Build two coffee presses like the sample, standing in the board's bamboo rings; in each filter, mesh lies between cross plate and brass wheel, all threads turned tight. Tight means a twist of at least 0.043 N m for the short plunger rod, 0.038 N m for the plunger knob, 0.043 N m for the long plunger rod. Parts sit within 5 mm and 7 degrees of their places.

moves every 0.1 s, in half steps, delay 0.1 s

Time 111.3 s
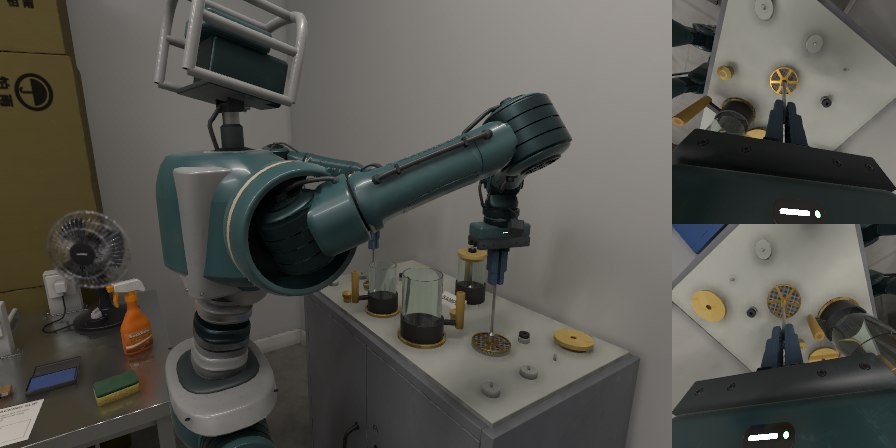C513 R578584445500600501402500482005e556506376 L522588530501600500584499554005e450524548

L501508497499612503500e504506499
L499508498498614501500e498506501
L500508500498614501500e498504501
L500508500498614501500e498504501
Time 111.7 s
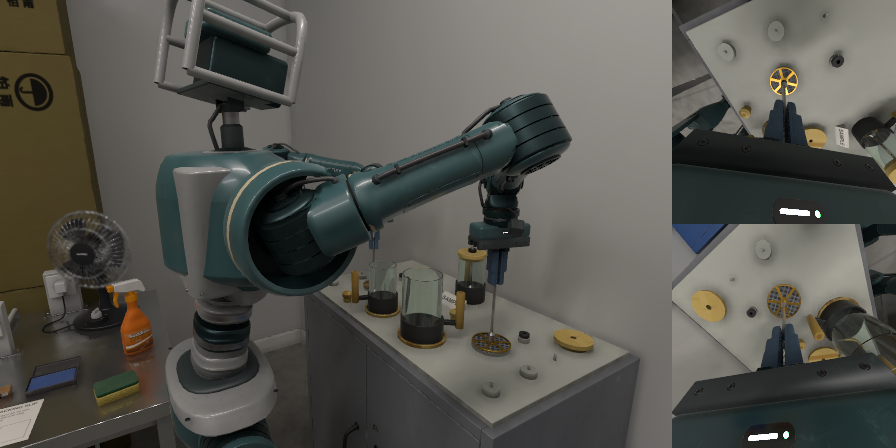C513 R578584445500600501402500482005e556506376 L522588530501600501597499475005e450524549

L500508500501614502500
L500508500501612502500
L500508500498612501500
L500508500498614501500
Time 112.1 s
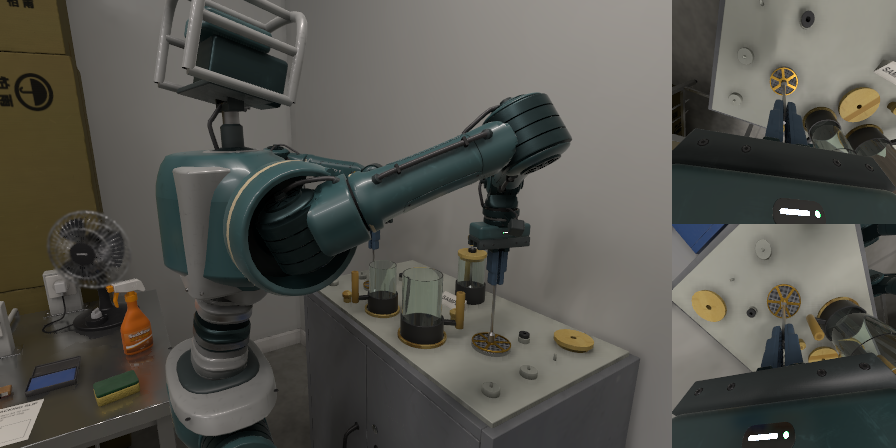C513 R578584445500600501402500482005e556506376 L522588530501600501547500412005e450526549

L500508500500606500500e500502500
L500508500500568500500
hold
hold
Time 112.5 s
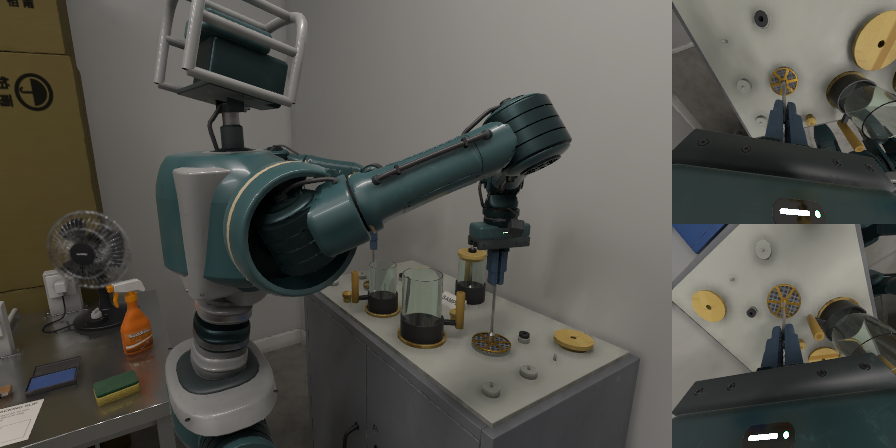C513 R578584445500600501402500482005e556506376 L522588530501600501498501400005e450526549

hold
L500508500501502502510
L500508500501502502509
L502504499500500500500
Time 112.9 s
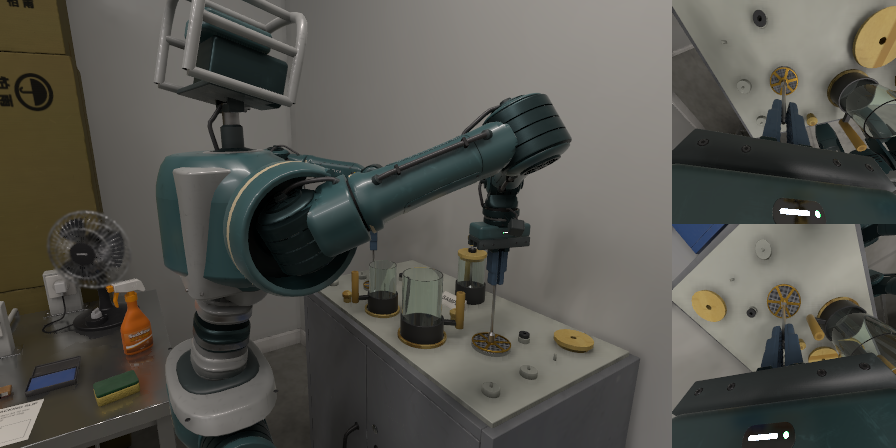C513 R578584445500600501402500482005e556506376 L522589530500600501497501400014e450526549

L502500499
L500500500500474500500
L501500502500432500500
L500500500500400500500
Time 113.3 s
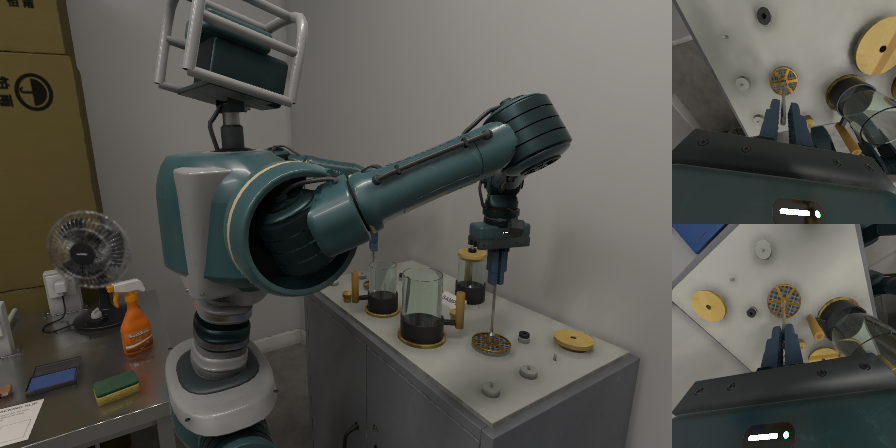C513 R578584445500600501402500482005e556506376 L522589530501600501521501402014e450526549

L500500500500390500500
L502502499500388500500e502494499
L503502501502388499500
L503500501502388499500
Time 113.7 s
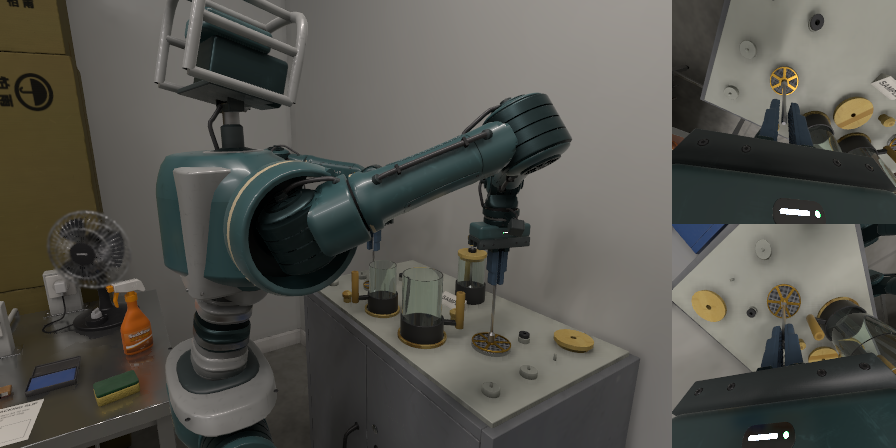C513 R578584445500600501402500482005e556506376 L522589530501600501586500449014e450525549

L500500500500388500500e502494499
L500500500500388500500
L503500501500390500500
L503500501500390500500
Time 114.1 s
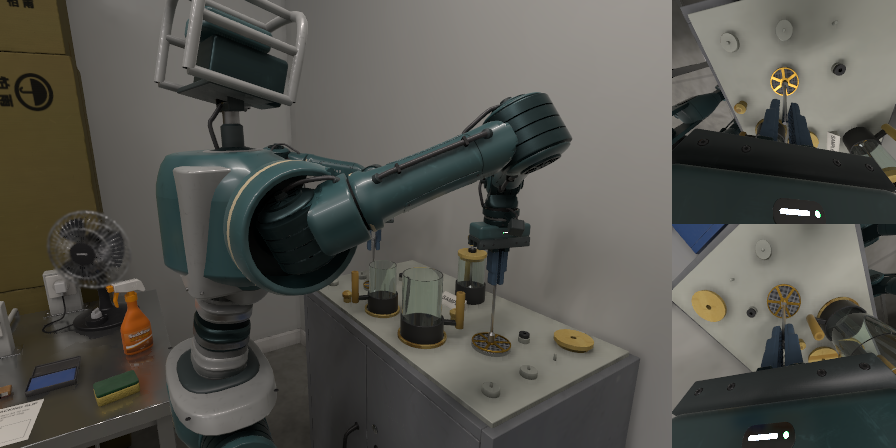C513 R578584445500600501402500482005e556506376 L522589530500600501596500529014e450524548

L500500500500388500500e497492499
L500500500502388499500
L503500501502388499500
L501502502500388500500
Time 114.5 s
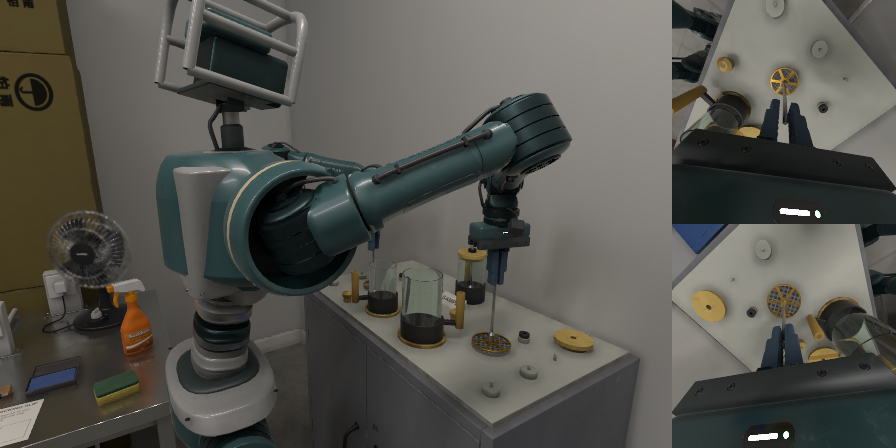C513 R578584445500600501402500482005e556506376 L522589530501600501543499590014e450523548

L500500500500388500500e503492498
L500500500500388500500
L503500501500388500500
L501502502500388500500
